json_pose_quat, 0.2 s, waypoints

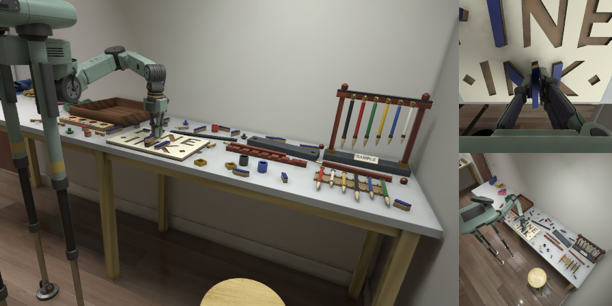R 465 -259 866, 0 -1 -100, 17 -99 1, 12. Base. Camera -377 -1112 1243, 81 46 -36, 52 -85 8
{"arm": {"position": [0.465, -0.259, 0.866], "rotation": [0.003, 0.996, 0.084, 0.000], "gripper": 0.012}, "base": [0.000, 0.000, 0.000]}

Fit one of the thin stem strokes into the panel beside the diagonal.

{"arm": {"position": [0.465, -0.259, 0.861], "gripper": 0.000}}
